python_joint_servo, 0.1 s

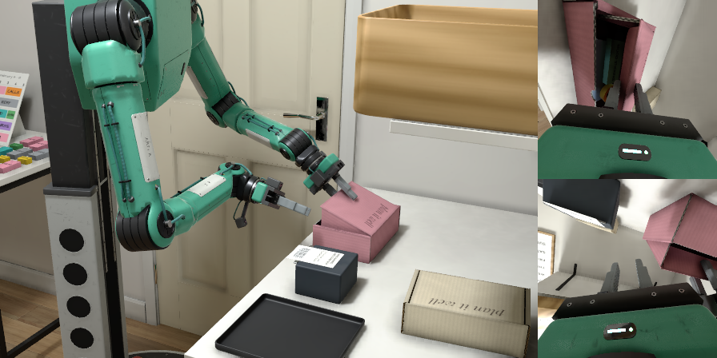R joints 11 15 -74 100 -62 -90 63, 459 -35 136, 93 -28 -23, 15 88 -45, 30. L joints 15 34 -50 105 2 -45 -49, 569 128 106, 72 -29 -62, 58 -23 78, 25. Torso joints 830. Base. Camera 546 -1505 749, -11 93 -34, 99 12 1
right.servo_j([0.200, 0.254, -1.285, 1.752, -1.075, -1.568, 1.103])
right.gripper.move(0.030)
left.servo_j([0.255, 0.594, -0.870, 1.840, 0.033, -0.780, -0.854])
left.gripper.move(0.025)
torso.move(0.830)
base.move(0.000, 0.000, 0.000)

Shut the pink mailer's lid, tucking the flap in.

right.servo_j([0.211, 0.313, -1.291, 1.826, -1.018, -1.587, 0.946])
left.servo_j([0.255, 0.593, -0.872, 1.839, 0.035, -0.785, -0.855])
left.gripper.move(0.024)
